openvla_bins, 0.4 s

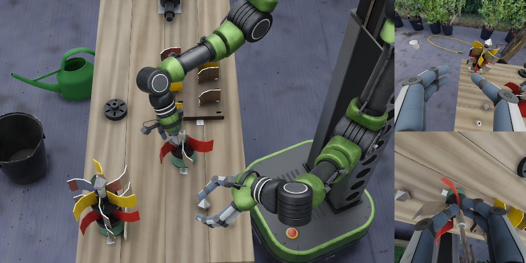R -82 18 1678, -2 46 89, -56 -74 37, 7, tips 0 -11 145, 12 13 146, -12 12 147. L 16 175 1301, -82 37 43, -7 -82 57, 40, tips 0 29 145, 12 -28 147, -12 -28 147. Base. Camera 1543, -1 -57 -82

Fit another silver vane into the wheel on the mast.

113 82 142 128 154 163 48 128 125 128 128 129 128 128 129 128 128 128 128 128 128 128 80 128 128 128 128 128 128 128 128 128 128 128 128
